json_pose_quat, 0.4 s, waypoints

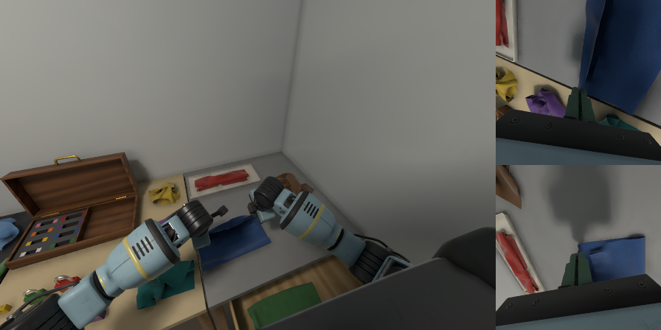R 517 -192 875, 38 3 -93, -92 -8 -38, 3. L 490 24 876, 39 4 -92, -92 -8 -39, 3. Base. Head -17 37. Camera 92 -26 1457, 76 -24 -60, -30 -96 0
{"right": {"position": [0.517, -0.192, 0.875], "rotation": [0.141, -0.723, 0.663, -0.132], "gripper": 0.003}, "left": {"position": [0.490, 0.024, 0.876], "rotation": [0.150, -0.724, 0.660, -0.134], "gripper": 0.003}, "base": [0.000, 0.000, 0.000], "head": [-0.300, 0.650]}

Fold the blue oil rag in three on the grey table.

{"right": {"position": [0.487, -0.195, 0.873], "rotation": [0.208, -0.707, 0.649, -0.188]}, "left": {"position": [0.460, 0.022, 0.873], "rotation": [0.214, -0.708, 0.645, -0.191]}, "head": [-0.313, 0.647]}
